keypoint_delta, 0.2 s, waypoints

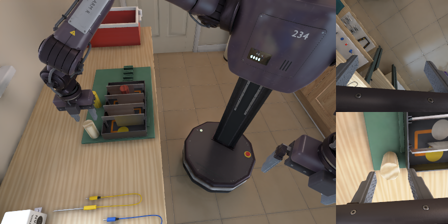R -296 547 379, 0 100 0, 100 0 9, 52. L 272 393 109, 0 100 0, 84 0 -54, 110. Base. Camera 1500, 1 80 59, 100 -1 0

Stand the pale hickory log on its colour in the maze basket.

R496505495499499499499500499 L500500501500499500500499500 B500500500
